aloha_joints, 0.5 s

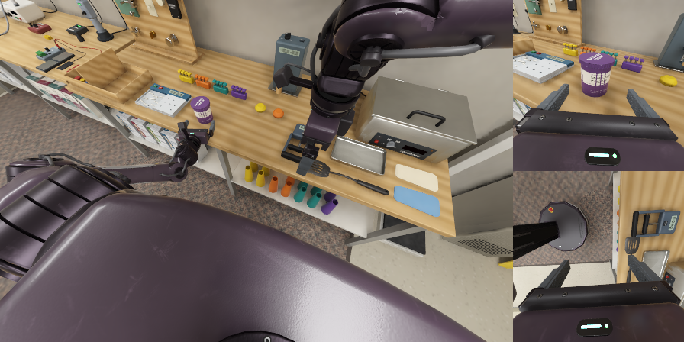R joints 135 12 -105 109 -70 40 96, 376 16 319, 0 0 -100, 100 3 0, 110. L joints -6 67 -44 95 49 -26 -114, 523 494 64, 90 38 -20, 39 -92 0, 110. Torso joints 700. Camera 115 30 633, 44 20 -87, 41 -91 0
[-0.102, 1.167, -0.766, 1.653, 0.855, -0.457, -1.990, 1.00, 2.357, 0.210, -1.832, 1.897, -1.226, 0.693, 1.680, 1.00, 0.700]

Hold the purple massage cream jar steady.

[-0.099, 1.160, -0.770, 1.646, 0.863, -0.452, -2.003, 1.00, 2.359, 0.208, -1.835, 1.893, -1.226, 0.699, 2.539, 1.00, 0.699]
